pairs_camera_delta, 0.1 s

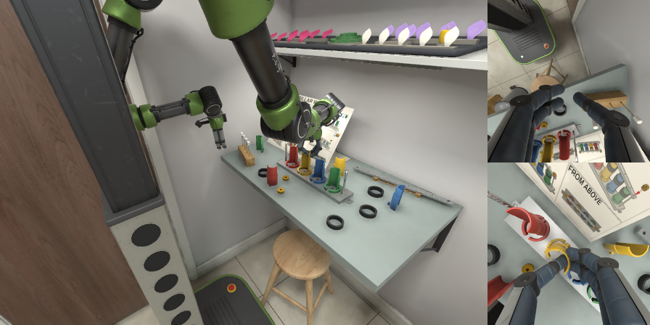R 286 -40 1009, 20 69 70, 98 -10 -18, 0, tips 0 -8 145, 12 4 146, -12 5 146. L -95 -80 1012, 14 80 58, -10 -57 82, 13, tips 0 15 146, 12 -15 147, -12 -14 147. Base. Camera 1484, -8 -85 -52

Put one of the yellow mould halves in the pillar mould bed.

R: position x=+0 y=+3 z=+2 thumb thumb_x=+0 thumb_y=+11 thumb_z=-5 index index_x=+0 index_y=-9 index_z=-4 middle middle_x=+0 middle_y=-10 middle_z=-5 | L: position x=+0 y=+0 z=+0 grip=-1 thumb thumb_x=+0 thumb_y=+0 thumb_z=+0 index index_x=+0 index_y=+0 index_z=+0 middle middle_x=+0 middle_y=+0 middle_z=+0 | base forward=+0 left=+0 turn_left=+0.0
